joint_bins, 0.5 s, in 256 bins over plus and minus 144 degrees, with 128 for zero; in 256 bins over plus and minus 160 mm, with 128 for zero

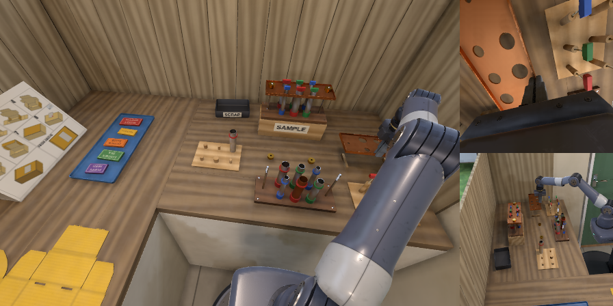R joints 29 63 34 0 83 -121, 618 -312 131, -1 0 -100, -100 -3 1, 2. Torso joints 518. Base. Camera 20 165 702, 66 11 -75, 17 -99 0

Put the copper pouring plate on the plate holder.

128 133 131 128 120 128 1 128 128 128 128
